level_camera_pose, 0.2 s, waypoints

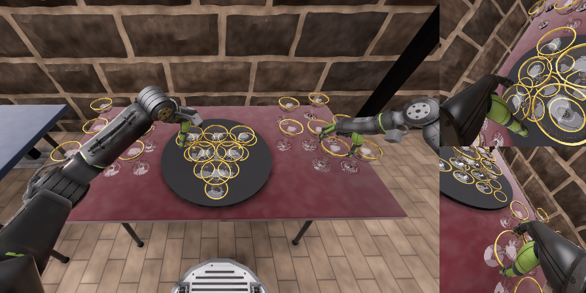R 401 441 395, -1 100 0, -65 -1 76, 80, tips 15 0 124, 24 95 125, 6 94 125, -10 41 57, -21 40 52. L -107 430 448, -5 100 4, -41 2 -91, 96, tips 15 12 123, 24 -105 124, 6 -106 126, -10 -40 65, -21 -39 59. Base. Head 0 48. Camera 545, 0 74 67, 100 0 0
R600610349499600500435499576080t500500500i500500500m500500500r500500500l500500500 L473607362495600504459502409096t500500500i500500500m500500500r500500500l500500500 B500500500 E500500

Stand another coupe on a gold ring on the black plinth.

R594590352500600499435500576065t500516501i499492501m500493500 L472600362496600504459502409096m500499500l500500499 E498505
